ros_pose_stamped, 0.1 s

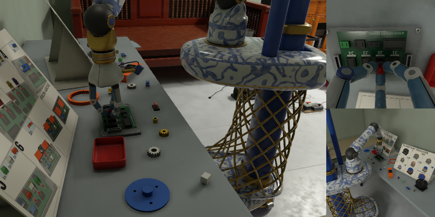R 439 375 44, -4 -2 -100, 24 97 -3, 9, tips 0 -14 147, 11 6 147, -10 5 147. Base. Camera 290 1082 427, 0 -89 -46, -100 -1 3
pose: {position: {x: 0.4391, y: 0.3753, z: 0.0437}, orientation: {x: -0.122, y: -0.992, z: 0.014, w: 0.018}}
gripper: {position: 0.0094}
thumb: {thumb_x: 0.0000, thumb_y: -0.0145, thumb_z: 0.1470}
index: {index_x: 0.0110, index_y: 0.0062, index_z: 0.1469}
middle: {middle_x: -0.0097, middle_y: 0.0053, middle_z: 0.1465}
base: {forward: 0.0000, left: 0.0000, turn_left: 0.000}

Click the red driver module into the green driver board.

pose: {position: {x: 0.4390, y: 0.3744, z: 0.0414}, orientation: {x: -0.122, y: -0.992, z: 0.014, w: 0.018}}
gripper: {position: 0.0000}
thumb: {thumb_x: 0.0000, thumb_y: -0.0082, thumb_z: 0.1443}
index: {index_x: 0.0020, index_y: 0.0002, index_z: 0.1408}
middle: {middle_x: -0.0037, middle_y: 0.0013, middle_z: 0.1425}
